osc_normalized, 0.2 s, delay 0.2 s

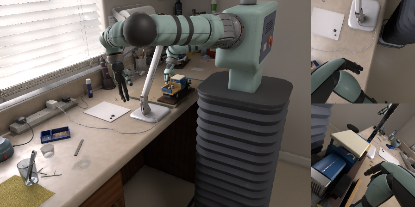R 420 -145 50, -19 3 -98, 11 99 1, 59, tips 13 -9 103, 13 88 104, 6 36 62. L 300 398 231, -71 41 -57, -49 29 82, 81, tips 13 10 103, 18 -89 104, 3 -90 105. Base. Camera -274 1112 612, 49 -76 -43, -85 -52 -4

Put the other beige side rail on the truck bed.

[0.000, 0.000, 0.000, 0.000, 0.000, 0.000, -0.46, 0.000, 0.000, 0.000, 0.000, 0.000, 0.000, 0.000, 0.000, 0.000, 0.000, 0.000, 0.000, 0.000, 0.000, 0.000, -1.00, 0.000, 0.000, 0.000, 0.000, 0.000, 0.000, 0.000, 0.000, 0.000, 0.000, 0.000, 0.000]
